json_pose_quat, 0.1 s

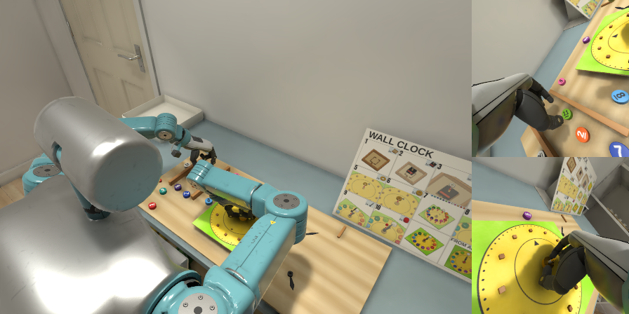R 474 -8 41, 3 1 -100, 51 -86 1, 9, tips 18 30 107, 18 63 109, 6 45 63. L 556 234 81, 0 0 -100, -91 42 0, 21, tips 15 -22 124, 15 -72 126, 6 -44 74. Base. Camera -8 -421 801, 58 52 -62, 64 -77 -4
{"right": {"position": [0.474, -0.008, 0.041], "rotation": [0.001, -0.965, -0.263, -0.018], "gripper": 0.009, "thumb": [0.018, 0.030, 0.107], "index": [0.018, 0.063, 0.109], "middle": [0.006, 0.045, 0.063]}, "left": {"position": [0.556, 0.234, 0.081], "rotation": [0.002, -0.540, 0.841, -0.001], "gripper": 0.021, "thumb": [0.015, -0.022, 0.124], "index": [0.015, -0.072, 0.126], "middle": [0.006, -0.044, 0.074]}, "base": [0.000, 0.000, 0.000]}

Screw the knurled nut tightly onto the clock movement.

{"right": {"position": [0.475, -0.009, 0.040], "rotation": [-0.001, -0.962, -0.272, -0.008], "gripper": 0.000, "thumb": [0.018, 0.043, 0.101], "index": [0.020, 0.048, 0.100], "middle": [0.006, 0.044, 0.063]}, "left": {"position": [0.557, 0.234, 0.081], "thumb": [0.015, -0.021, 0.124], "index": [0.015, -0.072, 0.125], "middle": [0.006, -0.044, 0.075]}}
